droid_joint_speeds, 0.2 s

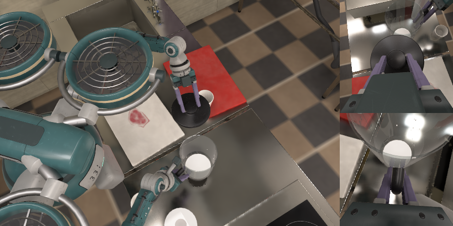R joints 74 7 -99 89 56 -51 -146, 359 115 170, 28 45 -85, 85 -52 1, 18. L joints -14 84 24 101 110 -77 -45, 333 330 312, 33 -45 -83, -80 -60 1, 50. Torso joints 710. Camera 464 -136 1204, -20 42 -89, 96 28 -8

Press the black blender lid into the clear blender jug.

[0.00, 0.00, 0.00, 0.00, 0.00, 0.00, 0.00, 1.00, 0.01, 0.38, -0.21, -0.14, 0.37, 0.20, -0.16, 0.50, 0.000]
